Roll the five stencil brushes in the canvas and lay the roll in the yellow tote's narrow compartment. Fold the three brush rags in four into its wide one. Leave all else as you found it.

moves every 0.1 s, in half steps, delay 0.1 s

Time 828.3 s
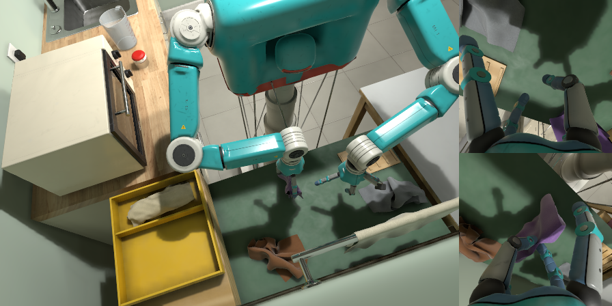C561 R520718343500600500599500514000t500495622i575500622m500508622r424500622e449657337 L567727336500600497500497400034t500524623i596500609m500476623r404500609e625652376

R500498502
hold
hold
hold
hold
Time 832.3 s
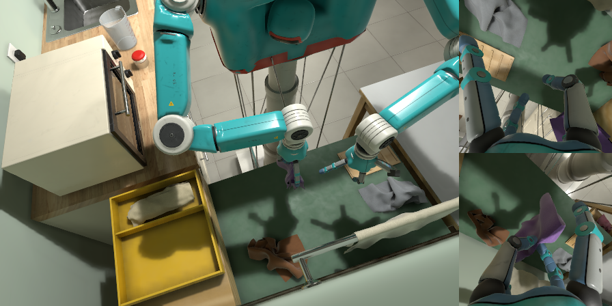C561 R521693343500600500599500514000t500495622i575500622m500508622r424500622e449635339 L567702336500600497500497400034t500524623i596500609m500476623r404500609e625627377

hold
hold
hold
hold
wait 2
R488486497497492502500
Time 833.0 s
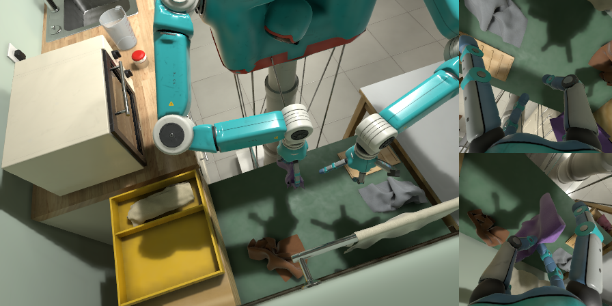C561 R521693343500600500599500514000t500495622i575500622m500508622r424500622e449635339 L567702336500600497500497400034t500524623i596500609m500476623r404500609e625627377

R475476491492484503500
R470472488491482505500
R469474486492480506500
R469472483492480506500
R467472483492480506500
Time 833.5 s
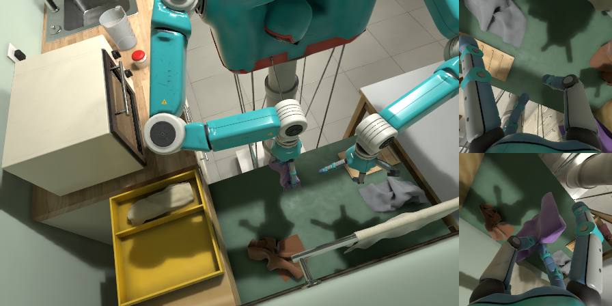C561 R514688339496600493595506529000t500495622i575500622m500508622r424500622e443629336 L567702336500600497500497400034t500524623i596500609m500476623r404500609e625627377

R464472482490478507500
R461472479489476506500
R459472476489476506500
R456474473489476509500
R452476471489474509500
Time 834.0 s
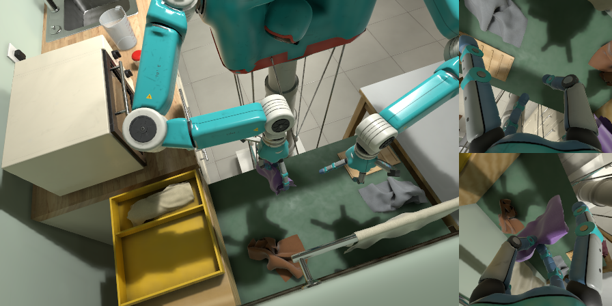C561 R503681333493598483586515548000t500495622i575500622m500508622r424500622e434620333 L567702336500600497500497400034t500524623i596500609m500476623r404500609e625627377

R448476469488472507500
R444478467486470508500
R443482465486470508500
R440486461486468508500
R434488457485468509500
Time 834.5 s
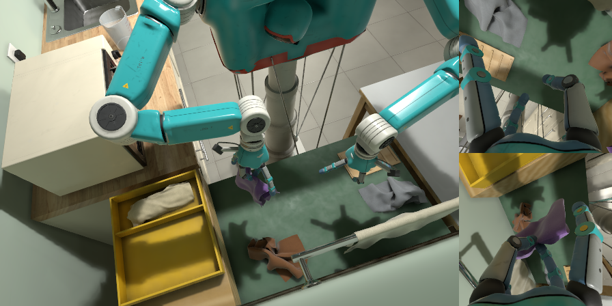C561 R488675323492595469568528568000t500495622i575500622m500508621r424500622e420609336 L567702336500600497500497400034t500524623i596500609m500476623r404500609e625627377

R431490452485468509500
R430490448486468508500
R426490443486466511500
R423490443485466509500
R423492443485468509500
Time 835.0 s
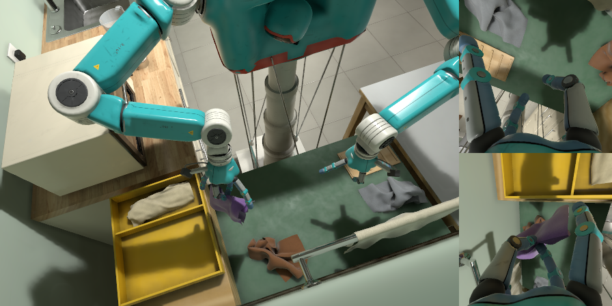C561 R469673308496589454541543581000t500495622i575500622m500508621r424500622e403597346 L567702336500600497500497400034t500524623i596500609m500476623r404500609e625627377

R423494443485468509500
R426494446486468508500
R428496449486470508500
R431498450488474507500
R433500453491480505500
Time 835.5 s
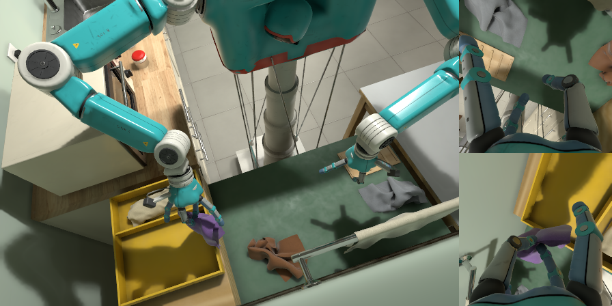C561 R448673292504582443512556582000t500495622i575500622m500508621r424500622e394590357 L567702336500600497500497400034t500524623i596500609m500476623r404500609e625627377

R436504456492482506500
R437508458492484506500
R438510459492486503500
R441512462492486503500
R445514464492486503500
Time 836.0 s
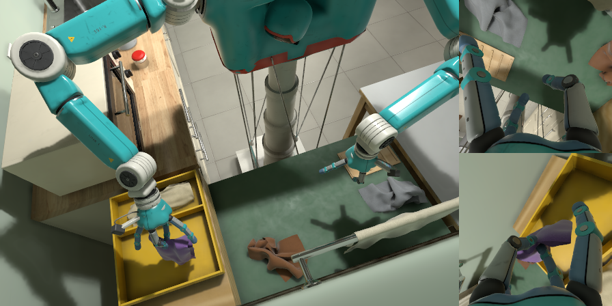C561 R431675279510578439496562578000t500495622i575500622m500508621r424500622e392589359 L567702336500600497500497400034t500524623i596500609m500476623r404500609e625627377

R449514466495486504500
R450514468495488504500
R453516468492488503500
R454516470495488504500
R456512473495490504500
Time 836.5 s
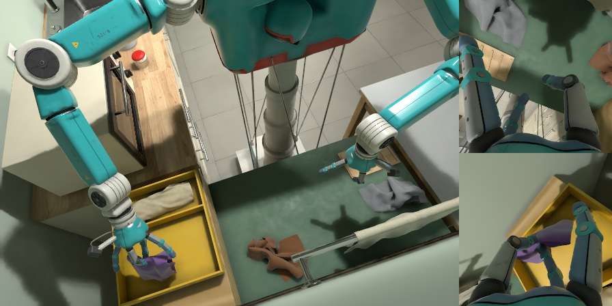C561 R417681270516576436484566574000t500495622i575500622m500508621r424500622e396589353 L567702336500600497500497400034t500524623i596500609m500476623r404500609e625627377

R473504481
hold
hold
hold
hold
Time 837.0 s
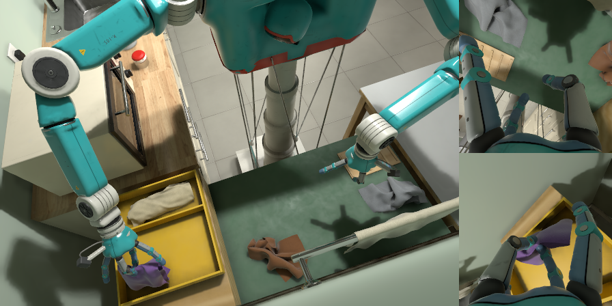C561 R412682267517575436481567572000t500495622i575500622m500508621r424500622e398589351 L567702336500600497500497400034t500524623i596500609m500476623r404500609e625627377

hold
R501496502
hold
hold
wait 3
R501498484
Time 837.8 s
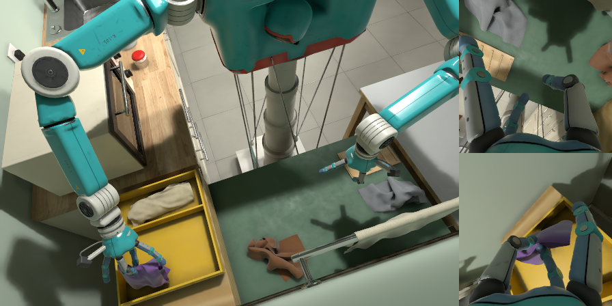C561 R412682266517575436481567572000t500495622i575500622m500508621r424500622e398589351 L567702336500600497500497400034t500524623i596500609m500476623r404500609e625627377

R502498470
R502498466
R501500472
R499502483
R498504494 L500496503
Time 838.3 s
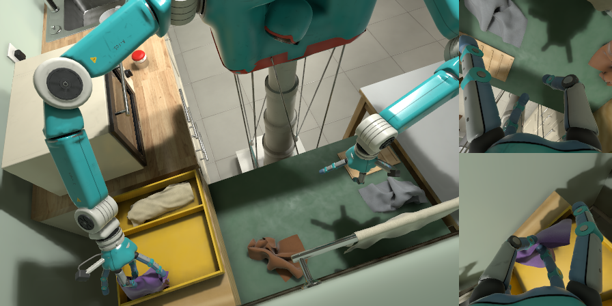C561 R413683259517575436481567572000t500495622i575500622m500508621r424500622e406590343 L567702336500600497500497400034t500524623i596500609m500476623r404500609e625627377

R497512502
R496520508
R495524514497498500500
R495524516493498498500
R493524520493498498500
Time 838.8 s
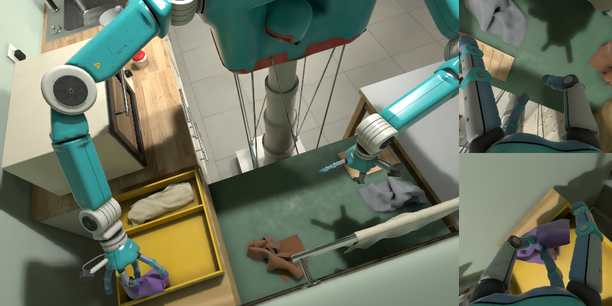C561 R412689261518573434481569570000t500495622i575500622m500508621r424500622e404596346 L567702336500600497500497400034t500524623i596500609m500476623r404500609e625627377

R493524523492496499500
R494522525490496497500
R491522527490498497500
R491518525493498498500
R491516525496498498500
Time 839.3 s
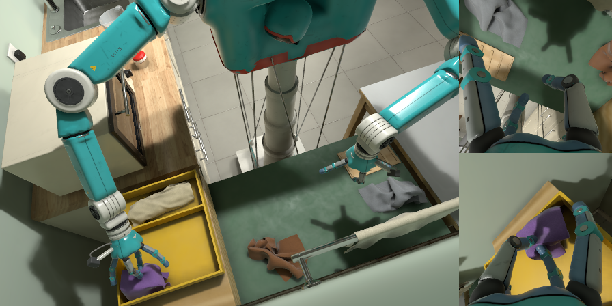C561 R410696267521568430480573565000t500495622i575500622m500508621r424500622e396607355 L567702336500600497500497400034t500524623i596500609m500476623r404500609e625627377

R494514522
R495516524
R495514524
R494512522
R493508520
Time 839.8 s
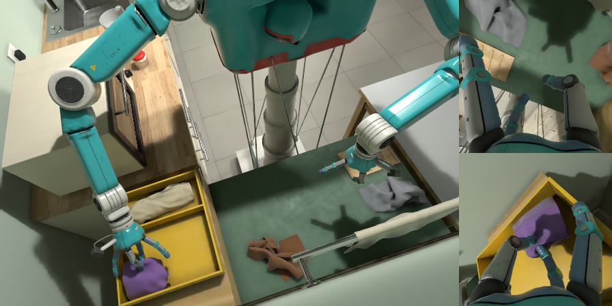C561 R408700273522567429480574564000t500495622i575500622m500508621r424500622e393611361 L567702336500600497500497400034t500524623i596500609m500476623r404500609e625627377

R495508519
R494510522
R493512523
R493512518
hold
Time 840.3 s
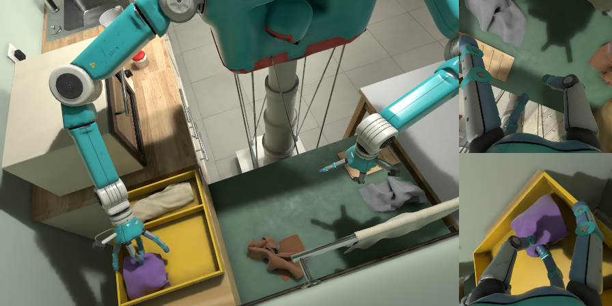C561 R407701276522566428478575563000t500495622i576500621m500508621r424500622e391613365 L567702336500600497500497400034t500524623i596500609m500476623r404500609e625627377

hold
hold
R499504511
R499496511
R502492509
R505488506
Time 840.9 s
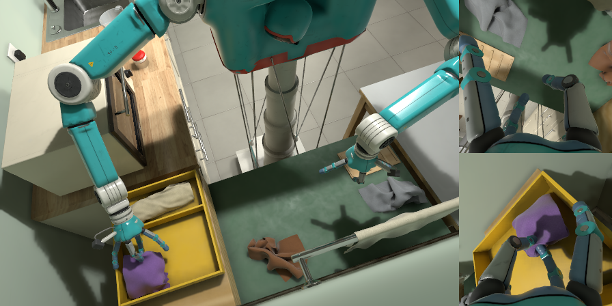C561 R407700278522567429479574564000t500495622i576500621m500508621r424500622e390612366 L567702336500600497500497400034t500524623i596500609m500476623r404500609e625627377

R505490506
R507494510
R510498513
R511498517
R509498518
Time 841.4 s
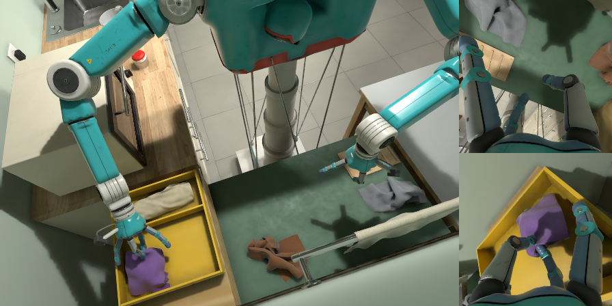C561 R409699280522567429480574564000t500495622i576500622m500508621r424500622e388614371 L567702336500600497500497400034t500524623i596500609m500476623r404500609e625627377

R507500515
R505500509
hold
hold
hold
hold
